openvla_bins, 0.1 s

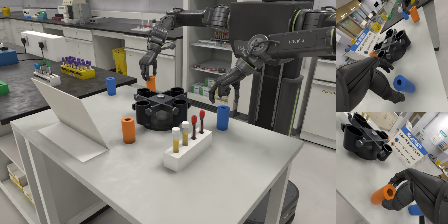R -79 -155 1175, 1 91 41, -56 35 -76, 36, tips 13 13 104, 20 61 105, 5 61 105, -9 35 49, -18 35 44. L 194 -41 891, 1 91 41, 100 1 -7, 65, tips 13 0 104, 20 -78 105, 5 -78 105, -9 -34 55, -18 -33 50. Base. Camera 1241, -1 -91 -41

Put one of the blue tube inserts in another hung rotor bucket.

130 126 107 128 128 128 66 128 128 128 128 128 128 128 128 128 128 129 127 128 128 128 128 128 128 128 128 128 206 128 128 128 128 128 128 128 128 128 128 128 128 128 128 128 128 128 128
